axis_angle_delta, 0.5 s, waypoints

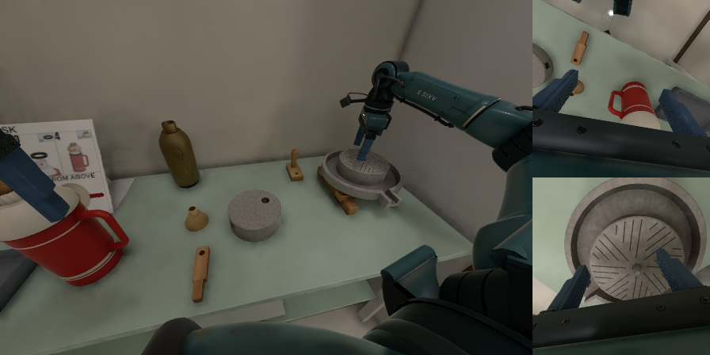R 448 -520 979, 3 2 -100, 76 -65 1, 90. L 309 170 1125, 0 0 -100, 0 100 0, 110. Base. Head -24 38. Camera 108 -36 1259, 72 -32 -62, -41 -91 0

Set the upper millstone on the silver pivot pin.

right position: 1.9 13.8 -1.6; rotation: 0.00 0.04 -1.00 35.1; gripper: 9.5
left position: 0.0 0.0 0.0
